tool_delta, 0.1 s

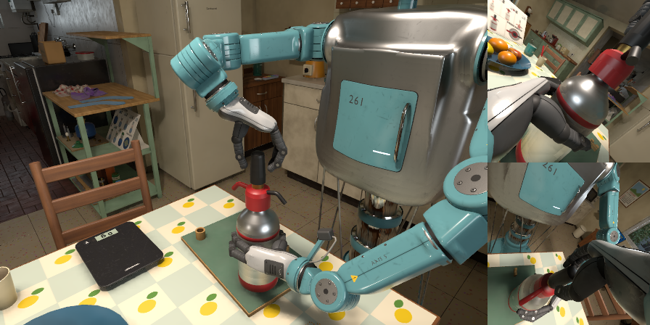R 22 274 582, 1 100 -1, 99 -1 -16, 40, tips 15 19 124, 24 74 125, 7 74 125. L 21 461 589, -13 17 98, 99 0 13, 88, tips 15 6 124, 21 -98 125, 4 -97 126. Base. Camera 594, -1 42 91, 100 2 0

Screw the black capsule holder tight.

R500501500501501449485t501508499i500496499m500496499 L500500500500500500485t501465501i500527502m500515499 B500500500
